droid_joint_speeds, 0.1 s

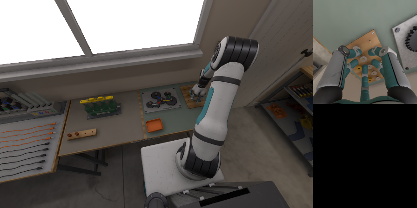R joints 30 40 104 0 35 -36, 516 -266 75, 1 0 -100, 100 10 1, 37, tips 0 -27 147, 25 -8 146, 16 21 146, -15 21 146, -25 -8 146. Torso joints 772. Base. Head -12 56. Camera 12 170 854, 55 -12 -83, -21 -98 0

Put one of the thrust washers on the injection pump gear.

[0.14, 0.08, -0.04, 0.01, 0.00, 0.07, 0.76, 0.000, 0.000, 0.000, 0.000, 0.000, 0.000, 0.000, 0.000, 0.000, 0.000, 0.000, 0.000, 0.000, 0.000, 0.000, 0.000, 0.000, 0.000, 0.00, 0.00, 0.00]
